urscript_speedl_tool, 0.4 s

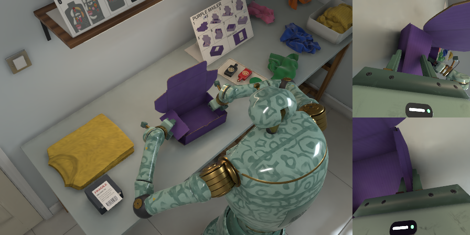R 201 1399 1111, -22 92 31, 83 0 56, 8. L -28 1335 949, 32 61 73, 55 -74 38, 50. Base. Camera 1422, 0 80 60, 100 0 0

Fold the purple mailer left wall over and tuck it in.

speedl(in_tool([0.000, 0.000, 0.000, 0.00, 0.00, 0.00]), a=5) # right
rq_move(255) # right
speedl(in_tool([-0.020, 0.055, 0.045, 0.38, -0.01, 0.18]), a=5) # left
rq_move(140) # left
set_base([0.000, 0.000, 0.000])
